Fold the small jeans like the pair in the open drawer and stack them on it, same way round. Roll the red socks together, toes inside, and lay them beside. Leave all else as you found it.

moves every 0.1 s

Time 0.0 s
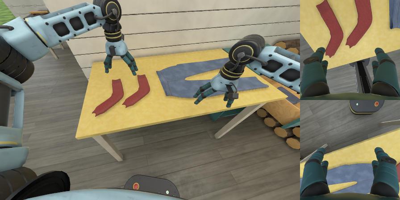C550 R568589326500600500401500514112t519434631i519566631m481566631r481434631e615544267 L466573360500600500599500486112t519566631i519434631m481434631r481566631e416529303 E508550

R500499499 L500499499
E491499
E469496
E436492
E402488
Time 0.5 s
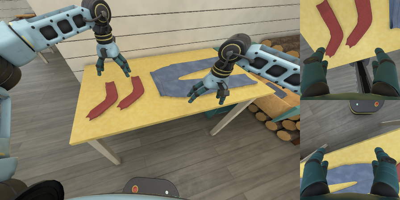C549 R562589330500600500400500508112t519434631i519566631m481566631r481434631e612545274 L458573358500600500600500492112t519566631i519434631m481434631r481566631e412529298 E504549

E375485
E358482
L500500498 E354482
E363483
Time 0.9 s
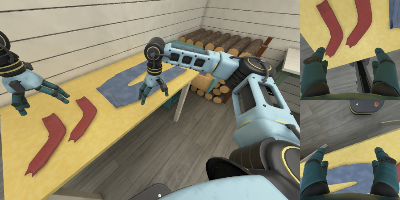C545 R496591347500600500413500450112t519434631i519566631m481566631r481434631e569546328 L394575311500600500587500550112t519566631i519434631m481434631r481566631e390531236 E470545

E385486
E417490
hold
hold
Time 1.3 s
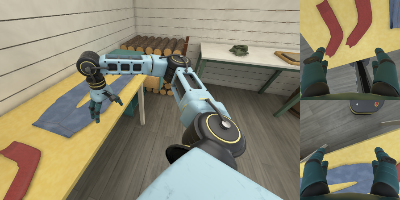C542 R449592335500600500440500420112t519434631i519566631m481566631r481434631e524547347 L371576261500600500560500580112t519566631i519434631m481434631r481566631e397532190 E446542

hold
hold
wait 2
R501500499
B500499500
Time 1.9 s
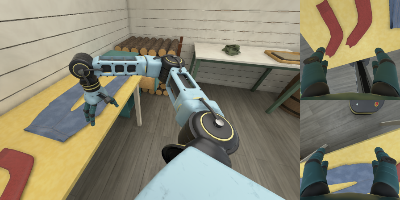C542 R446592333500600500442500418112t519434631i519566631m481566631r481434631e521547348 L370576258500600500557500582112t519566631i519434631m481434631r481566631e398532187 E445542

B501496501
B502491502
B504485504
B505479506
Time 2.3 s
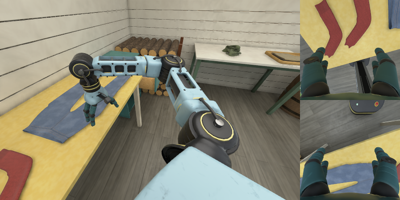C542 R446592333500600500442500418112t519434631i519566631m481566631r481434631e521547349 L370576258500600500557500582112t519566631i519434631m481434631r481566631e398532188 E445542

B506473507
B507468508
B509463509
B510458511
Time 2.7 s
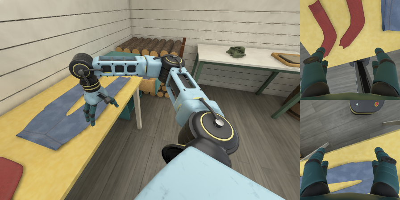C542 R446592333500600500442500418112t519434631i519566631m481566631r481434631e521547348 L370576258500600500557500582112t519566631i519434631m481434631r481566631e398532188 E445542

B511454512
B512449513
B513445514
B514441515
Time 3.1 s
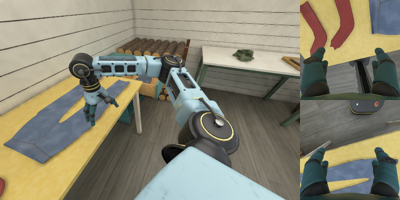C542 R446592333500600500442500418112t519434631i519566631m481566631r481434631e521547348 L370576258500600500557500582112t519566631i519434631m481434631r481566631e398532188 E445542

B515439516
B516436517
B516433517
B517430518
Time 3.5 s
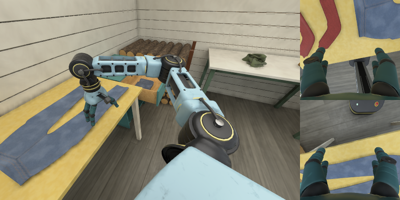C542 R446592333500600500442500418112t519434631i519566631m481566631r481434631e521547348 L370576258500600500557500582112t519566631i519434631m481434631r481566631e398532188 E445542

B517429518
L501499500 B518428519
B518427519
B518426519
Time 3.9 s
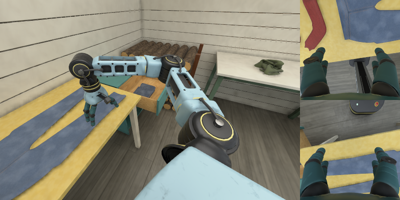C542 R446592333500600500442500418112t519434631i519566631m481566631r481434631e521547348 L370576258500600500557500582112t519566631i519434631m481434631r481566631e398532188 E445542

B518426519
B518427519
B517429519
B517430518
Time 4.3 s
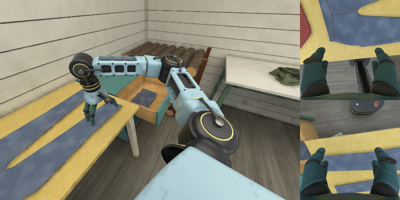C542 R446592333500600500442500418112t519434631i519566631m481566631r481434631e521547351 L370576258500600500557500582112t519566631i519434631m481434631r481566631e399532190 E445542

B517432517
B516434517
B515437516
B514439516
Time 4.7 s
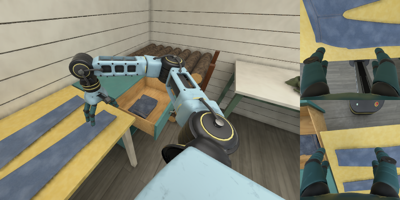C542 R446592333500600500442500418112t519434631i519566631m481566631r481434631e521547347 L370576258500600500557500582112t519566631i519434631m481434631r481566631e398532187 E445542

B514443515
B513447514
B512452512
B510456511
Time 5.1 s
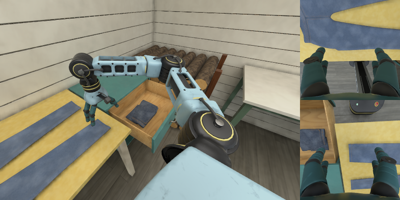C542 R446592333500600500442500418112t519434631i519566631m481566631r481434631e521547350 L370576258500600500557500582112t519566631i519434631m481434631r481566631e399532189 E445542

B509461510
B508466509
B507471508
B506476506
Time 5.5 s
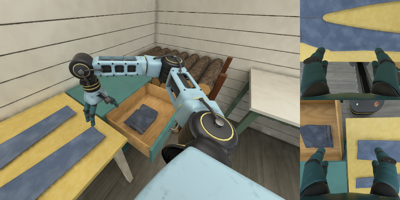C542 R446592333500600500442500418112t519434631i519566631m481566631r481434631e521547347 L370576258500600500557500582112t519566631i519434631m481434631r481566631e397532187 E445542

B504482505
R500499498 B503487503
hold
hold
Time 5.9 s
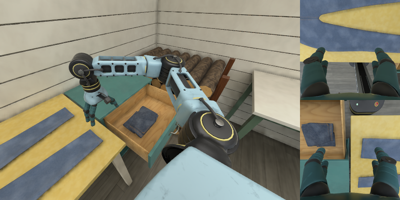C542 R446592333500600500442500418112t519434631i519566631m481566631r481434631e521547347 L370576258500600500557500582112t519566631i519434631m481434631r481566631e397532187 E445542

hold
hold
hold
hold
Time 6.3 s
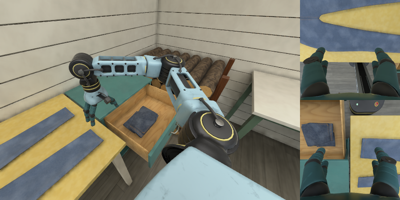C542 R446592333500600500442500418112t519434631i519566631m481566631r481434631e521547348 L370576258500600500557500582112t519566631i519434631m481434631r481566631e398532188 E445542

hold
hold
hold
B502502500
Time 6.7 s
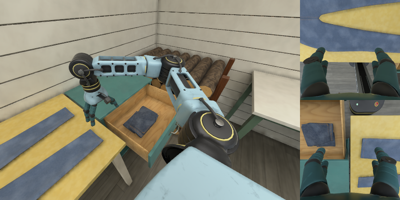C542 R446592333500600500442500418112t519434631i519566631m481566631r481434631e521547348 L370576258500600500557500582112t519566631i519434631m481434631r481566631e398532188 E445542

B508507500
B516514500
B525521500
B533528500
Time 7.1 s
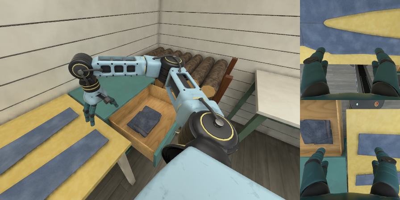C542 R446592333500600500442500418112t519434631i519566631m481566631r481434631e522547348 L369576258500600500557500582112t519566631i519434631m481434631r481566631e399532188 E445542

B540533499
B546538499
B550541500
B552544500
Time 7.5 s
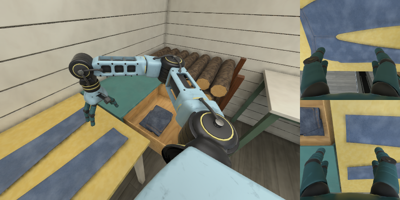C542 R446592333500600500442500418112t519434631i519566631m481566631r481434631e524547348 L370576258500600500557500582112t519566631i519434631m481434631r481566631e401532188 E445542

B552544500
B551543499
B549541499
B545538500
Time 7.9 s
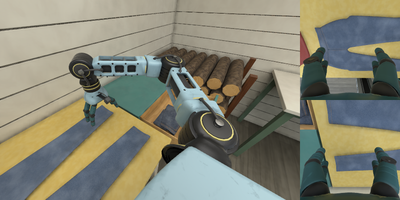C542 R447592333500600500442500418112t519434631i519566631m481566631r481434631e522547348 L370576258500600500557500582112t519566631i519434631m481434631r481566631e398532188 E445542

B540534500
B533528500
B525521500
B517514500
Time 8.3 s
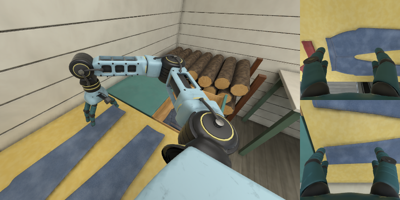C542 R447592333500600500442500418112t519434631i519566631m481566631r481434631e523547348 L370576258501600500557500582112t519566631i519434631m481434631r481566631e399532187 E445542

hold
hold
hold
hold
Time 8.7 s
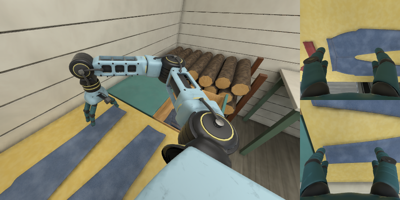C542 R446592333500600500442500418112t519434631i519566631m481566631r481434631e521547348 L370575258500600500558500582112t519566631i519434631m481434631r481566631e397532187 E445542

hold
hold
hold
hold
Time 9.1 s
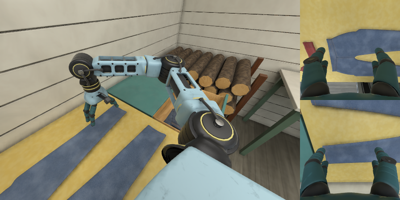C542 R446592333500600500442500418112t519434631i519566631m481566631r481434631e521547348 L370576258500600500558500582112t519566631i519434631m481434631r481566631e398532187 E445542

hold
E513504
E539514
E573526
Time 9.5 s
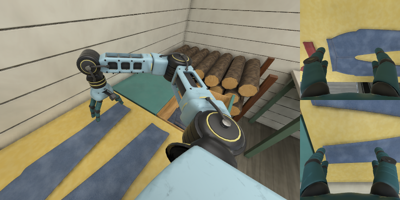C543 R455591338500600500436500423112t519434631i519566631m481566631r481434631e531547346 L373575269500600500564500577112t519566631i519434631m481434631r481566631e395531196 E450544

E605538
E629547
E639551
E633549
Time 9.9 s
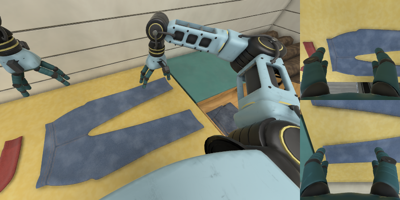C554 R515588348500600500406500466112t519434631i519566631m481566631r481434631e585543318 L410572330500600500594500534112t519566631i519434631m481434631r481566631e392528256 E480555

E613541
E580529
hold
hold
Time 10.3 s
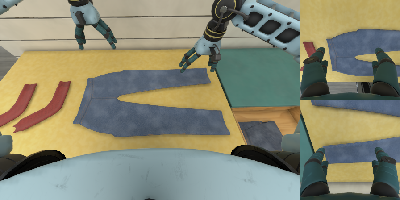C561 R553586339500600500400500499112t519434631i519566631m481566631r481434631e608541287 L447570357500600500600500501112t519566631i519434631m481434631r481566631e406526293 E499562

hold
hold
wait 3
R500501500500498500500t500511500i500490500m500490500r500510500 L499502499500498500500t500489500i500511500m500511500r500489500
R501502502500496500500t500512500i500488500m500488500r500512500 L499504499500496500500t500488500i500512500m500512500r500488500
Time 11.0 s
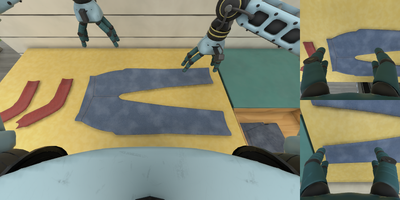C562 R554586338500600500400500499110t519437632i519564631m481564631r481436631e609541286 L449570358500600500600500501111t519563631i519436631m481436631r481564631e407526294 E500562

R502504504500492500500t500511500i500489500m500489500r500511500 L498507499500492500500t500489500i500511500m500511500r500489500
R504506506500489500500t500511499i500490499m500490499r500510499 L498510500500489500500t500489500i500511500m500511500r500489500
R505508508500485500500t500511500i500489500m500489500r500511500 L497514500500485500500t500489500i500511500m500511500r500489500
R505510510500483500500t500511500i500489500m500489500r500511500 L496517500500483500500t500489500i500511500m500511500r500489500
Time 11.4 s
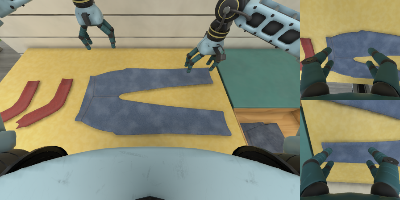C562 R555588340500600500401500488080t519453631i519549631m481549631r481451631e608542286 L448573358500600500599500512080t519547631i519451632m481451632r481549632e406527294 E500562

R506512512500480500500t500512500i500489500m500489500r500511500 L495519500500480500500t500489500i500511500m500511500r500489500
R507513513501478500500t500511500i500489500m500489500r500511500 L494520500500478500500t500489500i500511500m500511500r500489500
R507514514501477500500t500505500i500489500m500489500r500511500 L494522501501477500500t500491500i500511500m500511500r500489500
R507514514501476500500t500505500i500496500m500496500r500505500 L494522501501476500500i500504500m500504500r500496500
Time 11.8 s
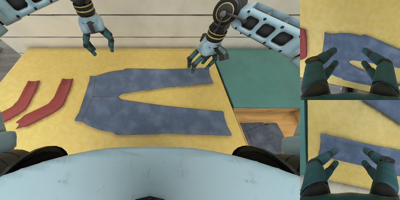C562 R557592345500600500407499464055t519465631i519536631m481536631r481464631e607544287 L446580358500600499593500536054t519534631i519464632m481464632r481536632e405529294 E500562

R507514514500476500500i500495500m500495500r500505500 L495522501501476500500i500505500m500505500r500495500
R508513514501476500500t500505499i500494499m500494499r500506499 L495522500500476500500t500496499i500505499m500505499r500495499
R508513514501477500500t500512497i500481496m500481496r500519496 L495522500500477500500t500490498i500515497m500515497r500485497
R508514514501477500500t500499500i500499500m500499500r500501500 L494522500500477500500t500500499i500501500m500501500r500499500
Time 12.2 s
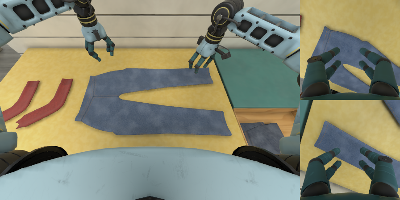C562 R560597350500600500420499440039t519472630i519528631m481528631r481473631e606545289 L445587359500600500580500560040t519528631i519471631m481471631r481529631e403532294 E500562

R507514514501477500500t500496501 L494522501500477500500t500503500
R507514514501476500500 L494522501500476500500t500505501
R507514514501476499500 L495522501500476500500
R508514514500476499500 L495522500500476500500i500499500m500499500r500501500
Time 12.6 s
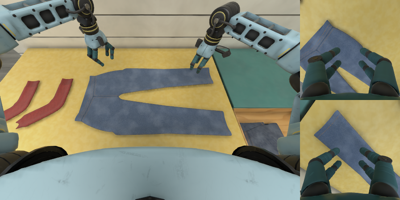C562 R562602355500600500440499420046t519469631i519531631m481531631r481470631e604547291 L443595360500600500560500580045t519531631i519469631m481469631r481531631e403535294 E500562

R507513514500477500500 L495522500501477500500e501504502
R508513514501477500500 L494522501501477500500e501505502
R508513514501477500500 L494522501501477500500
R508514514501476500500 L495522501500477500500
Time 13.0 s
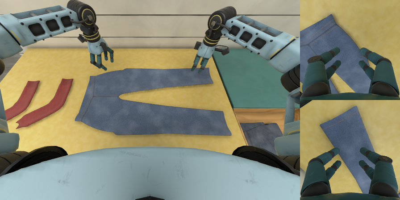C562 R565607360500600499464499407046t519468631i519531631m481531631r481469631e601549293 L441603360500600500536500593046t519531631i519469631m481469631r481531631e402537294 E500562

R507513513501477500500 L495521500500477500500
R506512512501479500500 L495519500500479500500
R505510510501482500500 L496517500500482500500
R504508508501485500500 L496514500500485500500
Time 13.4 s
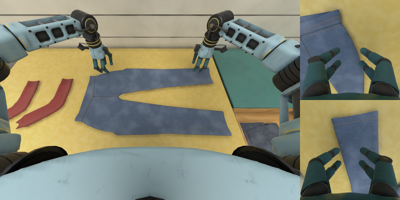C562 R567611365500600500488499401046t519468631i519531631m481531631r481469631e598551295 L439610361500600500512500599046t519531631i519469631m481469631r481531631e402539295 E500562

R503506506501489500500 L498510500501489500500
R503504504500492500500 L498507499501492500500
R502502502 L499504499500495500500
hold
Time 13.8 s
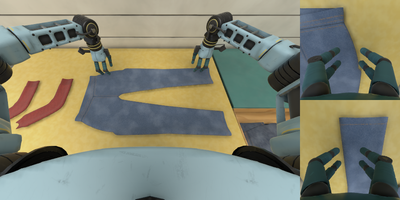C562 R568613367500600499499499400046t519468631i519531631m481531631r481469631e597552296 L438613361500600500501500600046t519531631i519469631m481469631r481531631e402541295 E500562

L500500499500499500500
hold
hold
hold
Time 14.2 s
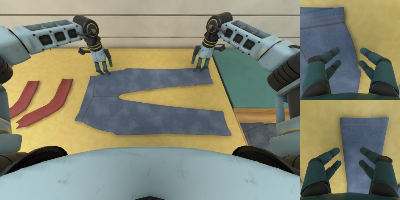C562 R568613367500600500500500400046t519468631i519531631m481531631r481469631e597552296 L439613361500600500500500600046t519531631i519469631m481469631r481531631e403541295 E500562

hold
hold
R500499498 L500499498
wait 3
R500503498 L499503498
R500507498 L499507499
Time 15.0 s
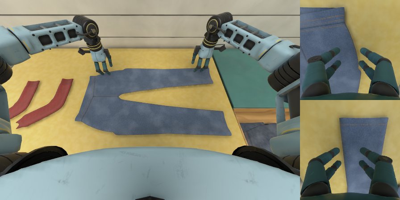C562 R568613367500600500500500400046t519468631i519531631m481531631r481469631e597552296 L438613361500600500500500600046t519531631i519469631m481469631r481531631e402541295 E500562

R500511498 L500512499
R500514499 L500514499
R500516499 L500516499
R500516499 L500516498
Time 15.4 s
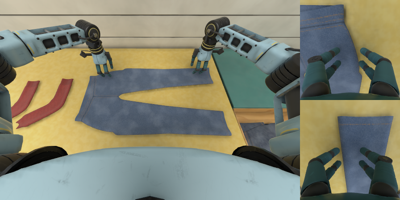C562 R568618367500600499500499400046t519468631i519531631m481531631r481469631e596554296 L438618361500600500500500600046t519531631i519469631m481469631r481531631e403543295 E500562

R500514499 L500514498
R500512499 L500511499
R500507499 L500507499
hold
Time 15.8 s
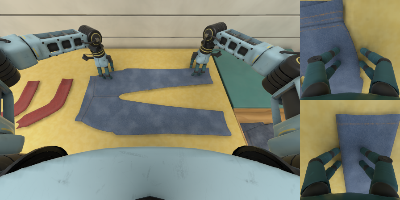C562 R568622367500600499500499400046t519468631i519531631m481531631r481469631e596555296 L438622361500600500500500600046t519531631i519469631m481469631r481531631e403545296 E500562

R500503499
hold
Li500499500m500499500
hold
Rt500505500i500495500m500495500r500505500 Lt500495500i500505500m500505500r500495500
hold
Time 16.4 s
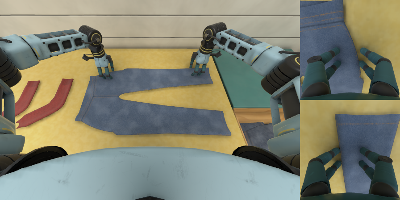C562 R568622367500600499500499400045t519469631i519530631m481530631r481470631e595556297 L438622361500600500500500600044t519530631i519470631m481470631r481530631e404545297 E500562

Rt500505500r500505500 Lt500495500r500495500
Rt500505500i500495500m500495500r500506500 Lt500495500i500505500m500505500r500494500
Rt500505500i500495500m500495500r500506500 Lt500495500m500505500r500494500
Rt500505500r500506500 Lt500495500i500505500r500494500
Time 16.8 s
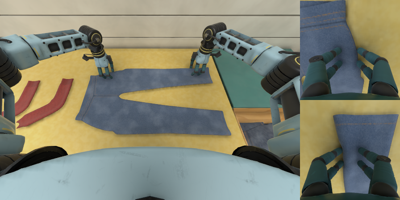C562 R568622367500600499500499400035t519475631i519527631m481527631r481476631e595556297 L438622361500600499500501600035t519524631i519473631m481473631r481525631e404545297 E500562

Rt500505500i500495500m500495500r500506500 Lt500495500m500505500r500494500
Rt500505500m500495500r500506500 Lt500495500i500505500m500505500r500494500
Rt500505500i500495500r500506500 Lt500495500r500494500
Rt500505500i500501500m500501500r500506500 Lt500495500i500499500m500499500r500494499
